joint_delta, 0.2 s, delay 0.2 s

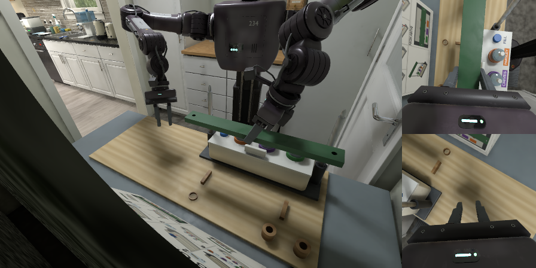R joints 115 62 -120 117 -54 -6 -62, 521 -218 147, 41 19 -89, 42 -91 0, 31. L joints 120 22 -131 69 -51 54 -133, 606 115 223, -8 -40 -91, -98 19 0, 48. Torso joints 762. Base. Camera 1050 148 549, -74 -31 -60, -34 94 -6

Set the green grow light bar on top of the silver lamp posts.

R500500500501500500501500 L628545508588432548508490 B500500500
